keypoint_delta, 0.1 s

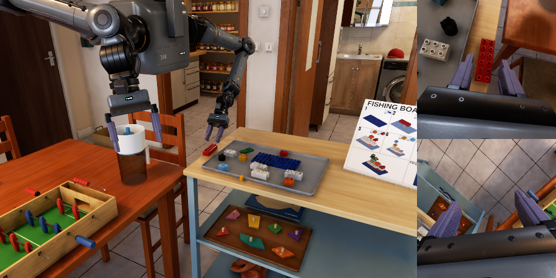R -180 283 678, 18 95 -25, -92 8 -38, 94. L 8 533 1303, -32 69 -65, -90 0 44, 45. Base. Camera 591, -1 38 93, 100 2 0

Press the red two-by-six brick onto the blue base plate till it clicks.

R500500500 L500501498499501501499501501 B500500500
